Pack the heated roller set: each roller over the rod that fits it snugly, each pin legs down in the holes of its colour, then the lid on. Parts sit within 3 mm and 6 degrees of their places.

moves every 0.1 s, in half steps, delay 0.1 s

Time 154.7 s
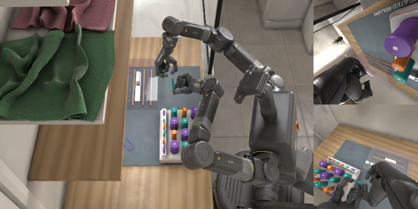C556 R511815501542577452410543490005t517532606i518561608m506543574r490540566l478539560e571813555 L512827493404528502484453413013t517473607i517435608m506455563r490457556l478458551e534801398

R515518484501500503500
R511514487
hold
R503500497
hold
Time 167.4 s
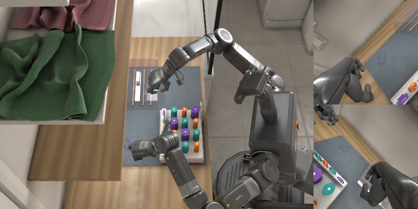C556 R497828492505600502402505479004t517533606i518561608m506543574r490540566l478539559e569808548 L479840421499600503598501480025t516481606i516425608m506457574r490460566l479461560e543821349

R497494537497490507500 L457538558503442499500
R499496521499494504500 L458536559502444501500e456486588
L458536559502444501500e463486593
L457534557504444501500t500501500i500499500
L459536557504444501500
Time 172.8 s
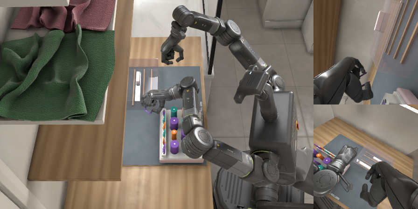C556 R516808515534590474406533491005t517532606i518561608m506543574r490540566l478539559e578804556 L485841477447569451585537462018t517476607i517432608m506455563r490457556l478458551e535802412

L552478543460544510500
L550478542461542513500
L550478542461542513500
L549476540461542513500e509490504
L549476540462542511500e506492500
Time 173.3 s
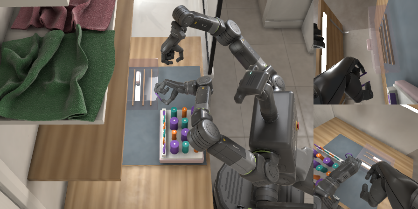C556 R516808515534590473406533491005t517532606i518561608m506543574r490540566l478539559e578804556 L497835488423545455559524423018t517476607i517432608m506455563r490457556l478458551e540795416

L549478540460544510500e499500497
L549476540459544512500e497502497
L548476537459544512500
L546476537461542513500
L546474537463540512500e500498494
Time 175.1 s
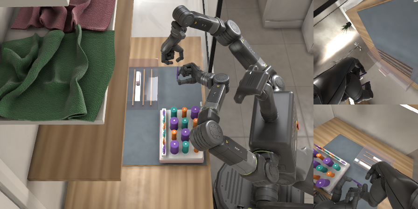C556 R516808515534590474406533491005t517532606i518561608m506543574r490540566l478539559e578804556 L517824508401512498498473404018t517476607i517432608m506455563r490457556l478458551e543792414

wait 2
R507506492501502503500
R513514488500504504500
R516520487500504506500
R516522487500504504500
R513524488 Lt498495498
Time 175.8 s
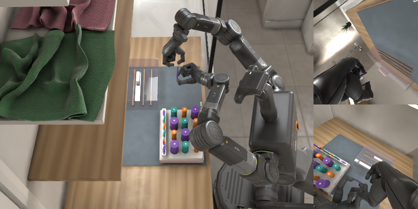C556 R518811514531591473405531493005t517532606i518561608m506543574r490540566l478539559e580806560 L516824508401512498498473404018t517476607i517432608m506455563r490457556l478458551e543792414

R511520489
R507512494
hold
hold
Rt500503500i500497500
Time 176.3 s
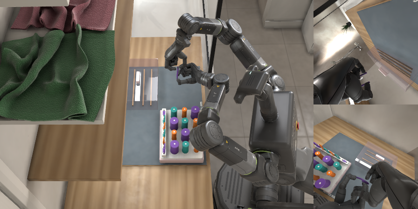C556 R519815512530591473405530494005t517533606i518561608m506543574r490540566l478539559e581809563 L516824508401512498499473404018t516476607i517432608m506455563r490457556l478458551e543792414

R501498496499500502500t500505500i500495500
Ri500495500
Ri501494500
Ri501494499
Rt500501500i501495499
Rt500498499i500499499
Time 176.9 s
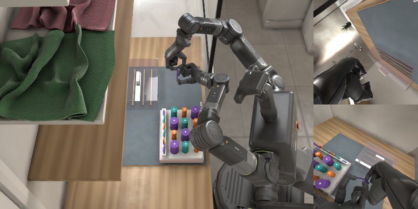C556 R519815512530591473405529494000t517537607i519554608m506543574r490540566l478539559e582809563 L516824508401512498499473404018t516476607i517432608m506455563r490457556l478458551e543792414

Rt500501498i500498498m500500499r500500499l501500499
Rt501503497i501496497m500500497r500500497l501500497
hold
Rt501504499m500500497r500500497
Ri500497499m500500497r500500497l501500498
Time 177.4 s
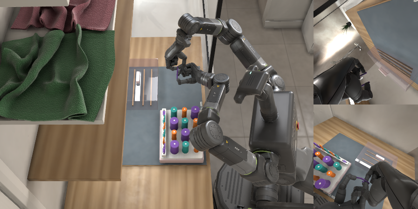C556 R519815512530591473405529494000t518537605i520552607m506544572r490540563l479539557e582809563 L516824508401512498499473404018t516476607i517432608m506455563r490457556l478458551e543792414

Rm500500497l501501498
Ri500496499m500500497r500500497l500501498 Lt501495497
Rm500500497r500500497l500500498
Rt500503499r500500498l500500498
Rt500501499i500499499m500500501r500500501l501500500
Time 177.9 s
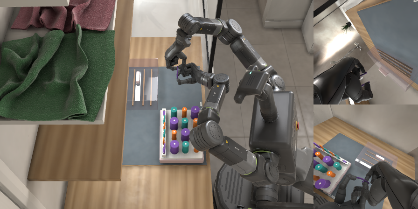C556 R519815512530591473405529494000t518538606i519552608m506544567r491540559l479540554e582809563 L516824508401512498498473404018t516476607i517432608m506455563r490457556l478458551e543792414

Rt500499500i500501500l500500501
Ri500502500
Rt500498500i500502500l500500501
Rt500498499i499503499
Rt500497500
hold
Rt500499500i499503500m500500502r500500501l500500501
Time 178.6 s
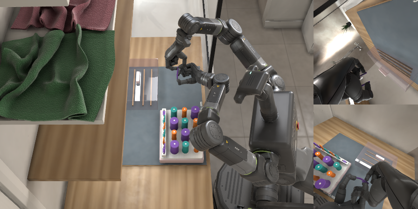C556 R519815512530591473405529494000t518534605i519556608m506544568r491540561l479540555e582809563 L516824508401512498499473404018t517476607i517432608m506455563r490457556l478458551e543792414

R501494498t500501500i500503500r500500502l500500502
R500492500t500502501i500497501m500500506r499500505l500499505
R500492500t500504501
Rt500505500i501495500
Rt500504500i501495499m500500501
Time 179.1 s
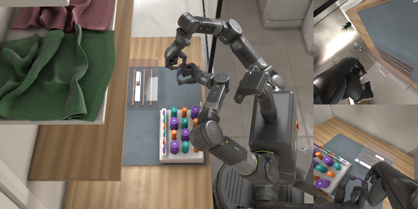C556 R519814513530591473405529494000t518536607i519555609m506543574r490540566l479539559e581809562 L516824508401512498499473404018t517476607i517432608m506455563r490457556l478458551e543792414

Rt500499500i500498499
R501498496t500500498i500497498m500500499r500501499l500500499
Rt501503497i501496497m500500497r500500497l501500497
hold
Rt501505498i501496498m500500497r500500497
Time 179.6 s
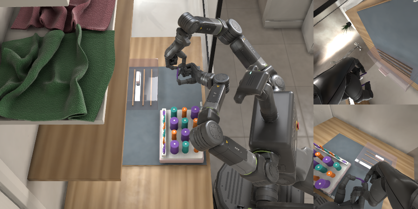C556 R519814512530591473405529494000t517536606i519553608m506543573r490540565l479539559e581809562 L516824508401512498499473404018t517476607i517432608m506455563r490457556l478458551e543792414

Rm500500497r500500497l501500497
Rt500502499i500498499m500500499r500500499l500500499
Rt500499500i500500499m500500502r500500501l500500501
Rt500498500i500501500m500500502
Rt500498500i500502500
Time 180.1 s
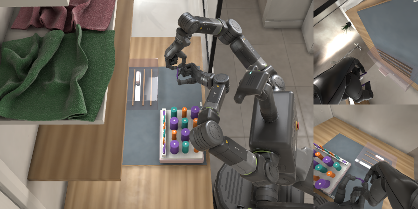C556 R519814512530591473405529494000t518536606i519553607m507543571r490540563l479539556e581809562 L516824508401512498499473404018t518476607i517432608m506455563r490457556l478458551e543792414

Rt500497501i500502500
Rt500498500i500502500
Ri499504500m500500501r500500501l500500501
Rt500501500i499504500m500500502r500500502l500500502
hold
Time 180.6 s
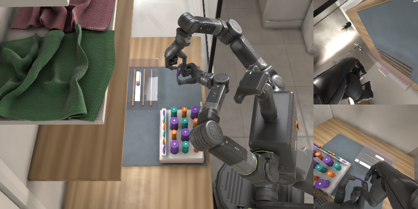C556 R519814512530591473405529494001t518534606i519557608m507543572r490540564l479539558e581809562 L516824508401512498499473404018t518476607i517432608m506455563r490457556l478458551e543792414

R501500496r500500502
Rt500504500i500496500m500500501l500500501
R503500497t500505500
Ri500495500e502498501
Rt500498500i501495500
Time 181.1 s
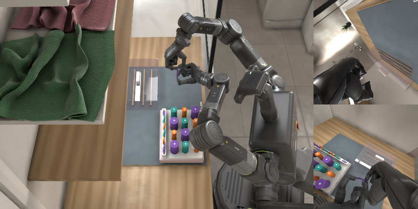C556 R519815512530591473405529494000t517538606i519556608m507543574r490540566l478539560e581809563 L516824508401512498499473404018t518476607i517432608m506455563r490457556l478458551e543792414

Rt500498499i500499499
Rt501502498i501498498m500500498r500501498l501500498 Lt498495497
Rt501505498m500500497r500500497
Rt501505498i501497498l501501497
Rm500500497r500500497
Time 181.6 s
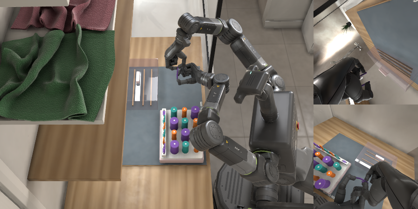C556 R519815512530591473405529494000t518538605i519554607m507543572r490540564l479539557e582808563 L516824508401512498499473404018t517476607i517432608m506455563r490457556l478458551e543791414

Ri500496499m500500497r500500497l501500497
Rt500503499m500500497r500500497l500500498
Rm500500497r500500497l500500498
Rm500500497r500500497l500500498
Rt501504498i501496498m500500497l500501498 Lt499496498i501506498
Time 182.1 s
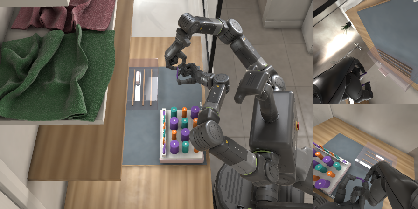C556 R519815512530591473405529494000t517538606i519553608m507544567r490540559l479540554e582808563 L516824508401512498498473404018t517476607i517432608m506455563r490457556l478458551e543792414

Lt500499499i501502499
Rm500500497r500501498l500501498 Lt500501500i500499500
Lt500502500
Lt499503500i499498500
Rm500501499r500501499l500501499 Lt499503500i499497500
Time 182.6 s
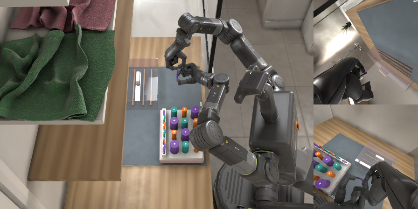C556 R519815512530591473405529494000t518538606i519553608m507544563r490541557l478541551e582808563 L517824508401512498498473404020t517478607i517431608m506455563r490457556l478458551e543791414

Lt499505500i499493500m500501502r500501502l500501501
Lm500501506r500502504l500502504
Rm500501500r499502500 Lt500502500m500502507r500503505l501502506
Lm500501507r500501506l500500504
L503498497m500500506l500500502
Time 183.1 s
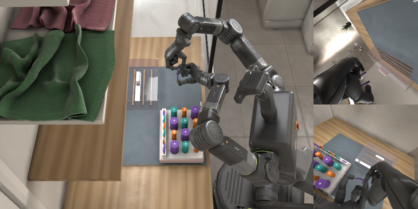C556 R519815512530591473405529494000t518538606i519553608m507545563r490543556l478542551e582808563 L516824508401512498499473404027t516483607i516424608m506457570r490460561l479460556e543791414

L514496497r500499503l500500502
L527494497r500500502
L541492498m500500501r500500502
L548492499l500500502e506498517
L544494497r500501501e500506517
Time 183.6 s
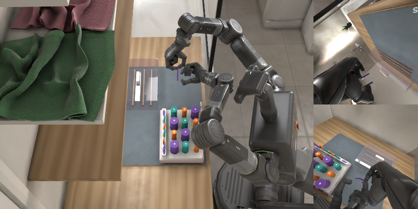C556 R519815512530591473405529494000t518538606i519553608m507545563r490543556l478542551e582808563 L523823508401512498498473404027t516482607i516424608m506457574r490459565l478460558e544790416

L533496498e494512515
L518496498l501501501e496510511
hold
hold
L501498496
